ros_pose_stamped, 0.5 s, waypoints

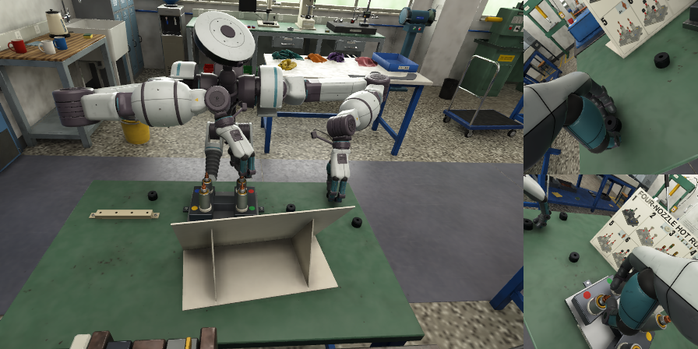R 609 55 130, 0 0 -100, 86 50 0, 8, tips 24 38 133, 26 77 136, 9 54 87. L 577 404 24, 0 0 -100, -100 0 0, 39, tips 21 -28 153, 33 -88 155, 9 -88 154. Base. Camera 1422 32 717, -81 9 -58, 7 100 6
right_pose: {position: {x: 0.6091, y: 0.0548, z: 0.1300}, orientation: {x: 0.498, y: 0.867, z: 0.002, w: 0.000}}
right_gripper: {position: 0.0076}
right_thumb: {thumb_x: 0.0235, thumb_y: 0.0377, thumb_z: 0.1332}
right_index: {index_x: 0.0262, index_y: 0.0775, index_z: 0.1358}
right_middle: {middle_x: 0.0090, middle_y: 0.0540, middle_z: 0.0871}
left_pose: {position: {x: 0.5769, y: 0.4041, z: 0.0244}, orientation: {x: -0.707, y: 0.708, z: 0.001, w: 0.000}}
left_gripper: {position: 0.0395}
left_thumb: {thumb_x: 0.0215, thumb_y: -0.0282, thumb_z: 0.1528}
left_index: {index_x: 0.0335, index_y: -0.0878, index_z: 0.1545}
left_middle: {middle_x: 0.0092, middle_y: -0.0883, middle_z: 0.1544}
base: {forward: 0.0000, left: 0.0000, turn_left: 0.000}

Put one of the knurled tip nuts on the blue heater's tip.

right_pose: {position: {x: 0.6313, y: -0.0214, z: 0.1711}, orientation: {x: 0.462, y: 0.887, z: 0.000, w: 0.001}}
right_thumb: {thumb_x: 0.0240, thumb_y: 0.0382, thumb_z: 0.1332}
right_index: {index_x: 0.0261, index_y: 0.0781, index_z: 0.1357}
right_middle: {middle_x: 0.0085, middle_y: 0.0543, middle_z: 0.0924}
left_pose: {position: {x: 0.5767, y: 0.4041, z: 0.0250}, orientation: {x: -0.707, y: 0.708, z: 0.001, w: 0.001}}
left_gripper: {position: 0.0393}
left_thumb: {thumb_x: 0.0214, thumb_y: -0.0265, thumb_z: 0.1530}
left_index: {index_x: 0.0328, index_y: -0.0872, index_z: 0.1547}
left_middle: {middle_x: 0.0091, middle_y: -0.0883, middle_z: 0.1553}
base: {forward: 0.0000, left: -0.0002, turn_left: 0.000}
